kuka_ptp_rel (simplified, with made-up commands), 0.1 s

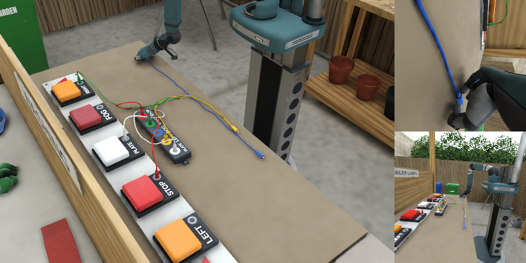R joints 56 70 108 -52 -60, 348 -467 2, -17 -67 -72, 98 -22 -3, 14, tips 17 26 107, 17 68 108, 6 43 74. Torso joints 779. Base. Camera 1110 1033 1005, -43 -60 -67, -81 59 0

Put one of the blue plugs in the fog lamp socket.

PTP_REL {A1 0.24, A2 -0.74, A3 -0.35, A4 2.88, A5 2.67}
GRIP(10.0)
SET_thumb({thumb_x 1.1, thumb_y 5.8, thumb_z 0.2})
SET_index({index_x 1.1, index_y -4.9, index_z 0.0})
